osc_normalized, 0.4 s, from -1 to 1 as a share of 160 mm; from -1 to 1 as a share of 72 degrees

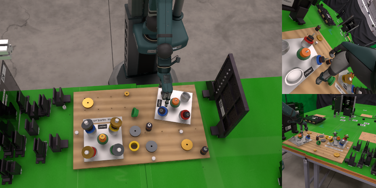R 508 -70 140, 8 -15 -99, 100 0 8, 69, tips 15 -12 123, 16 102 125, 6 43 75. Base. Camera 1157 -405 1448, -46 15 -88, 22 97 6

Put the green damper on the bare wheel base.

[0.034, -0.236, -0.023, 0.017, 0.010, -0.078, -0.06, 0.000, 0.089, 0.007, -0.002, -0.114, 0.016, 0.000, 0.000, 0.000, 0.000, 0.000, 0.000]
